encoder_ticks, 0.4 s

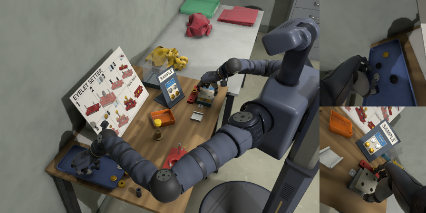R joints 45 40 -54 137 32 -99 48, 430 -123 53, 6 -12 -99, 94 34 2, 46, tips 15 4 125, 15 86 125, 6 44 71, -10 41 63, -22 39 57. L joints 69 81 -80 91 52 -62 69, 526 575 22, 0 0 -100, -69 -72 0, 16, tips 17 -25 107, 18 -69 108, 6 -43 74, -10 -40 66, -21 -39 59. Torso joints 616. Base. Camera -163 919 1004, 49 -56 -67, -75 -66 0
2560,2503,1439,3610,2410,918,2589,46,15,4,125,15,86,125,6,44,71,-10,41,63,-22,39,57,2835,2967,1140,3088,2638,1342,2828,16,17,-25,107,18,-69,108,6,-43,74,-10,-40,66,-21,-39,59,616,0,0,2048

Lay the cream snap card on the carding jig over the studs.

2556,2503,1436,3608,2403,919,2591,43,14,6,125,15,83,125,6,44,71,-10,41,62,-21,39,58,2835,2967,1140,3088,2638,1342,2828,16,17,-25,107,18,-68,108,6,-44,73,-10,-40,65,-21,-39,59,616,0,0,2048
